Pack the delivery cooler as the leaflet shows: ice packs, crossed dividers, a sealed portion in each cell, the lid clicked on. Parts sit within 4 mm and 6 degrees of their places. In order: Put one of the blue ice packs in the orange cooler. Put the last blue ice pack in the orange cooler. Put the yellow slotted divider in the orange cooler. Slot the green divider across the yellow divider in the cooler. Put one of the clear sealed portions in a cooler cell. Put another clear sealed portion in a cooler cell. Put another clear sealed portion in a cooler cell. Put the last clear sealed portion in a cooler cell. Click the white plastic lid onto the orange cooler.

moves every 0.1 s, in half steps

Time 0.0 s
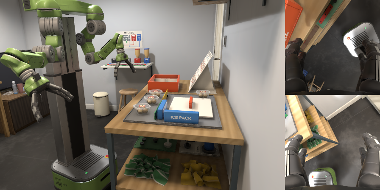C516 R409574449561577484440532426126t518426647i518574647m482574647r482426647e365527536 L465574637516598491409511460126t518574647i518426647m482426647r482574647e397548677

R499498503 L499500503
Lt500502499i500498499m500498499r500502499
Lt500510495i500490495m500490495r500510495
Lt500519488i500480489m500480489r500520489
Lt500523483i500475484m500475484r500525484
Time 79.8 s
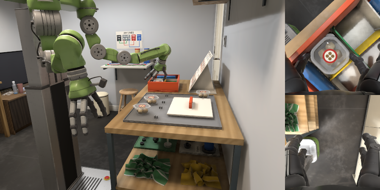C516 R456573408517598496479500402126t518426647i518574647m482574647r482426647e406530475 L526591648478592532583501555126t519598631i518396628m482440648r482549646e465541608

L498514501
hold
L497500499
hold
Lm500496500r500504500
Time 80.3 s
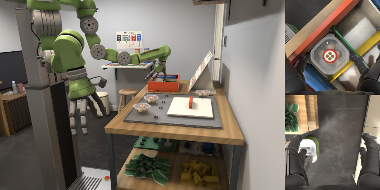C516 R456573408517598496479500402126t518426647i518574647m482574647r482426647e406530475 L526593648479592532583500555126t519598631i518396628m482440648r482549646e465542608

Lm500494500r500507500
Lm500494500r500510500
Lm500494499r500511499
Lm500492498r500512499
Lm500491497r500512498
Lm500490496
Lm500488495r500512497
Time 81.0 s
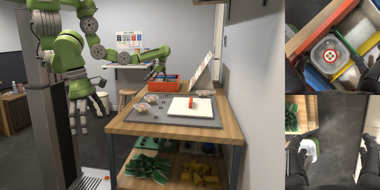C516 R456573408517598496479500402126t518426647i518574647m482574647r482426647e406530475 L526593648479593532583500556126t519598631i518396628m482438648r482552647e465542608

Lm500488495
Lm500487495r500511496
Lm500487496r500511497
Lm500490497
Lm500493499r500512499
L500494500m500496500r500510499
L500474500500500500500m500499501r500508500
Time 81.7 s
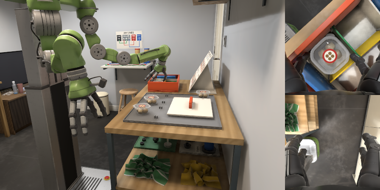C516 R456573408517598496479500402126t518426647i518574647m482574647r482426647e406530475 L526592648479593532583500556126t519598631i518396628m482437647r482552645e465542608

L504450494500496500500m500499501r500506500
L510440469498484501500r500502501
L517444436498472501500m500501500r500496501
L524462404498462501500r500495501
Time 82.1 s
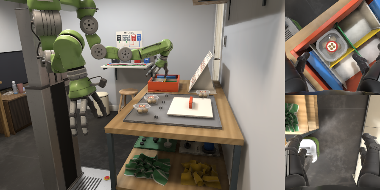C516 R456573408517598496479500402126t518426647i518574647m482574647r482426647e406530475 L528582641476593529576500565126t519598631i518396628m482435648r482557646e469533606

L529480381497456499500r500495501
L529494370497452499500m500500499
L524496368497448497500e539452460
L517496368497446497500e532470460
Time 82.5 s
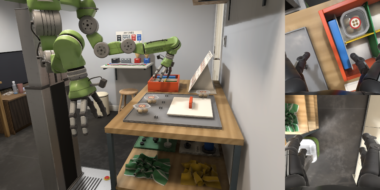C516 R456573408517598496479500402126t518426647i518574647m482574647r482426647e406529475 L534580615469593519550499586126t519598631i518396628m482436647r482553647e476521599

L511498368497442497500e525482459
L502500367497440497500e515490460
L493500366496440495500e503498461
L488500368498440494500e492506460
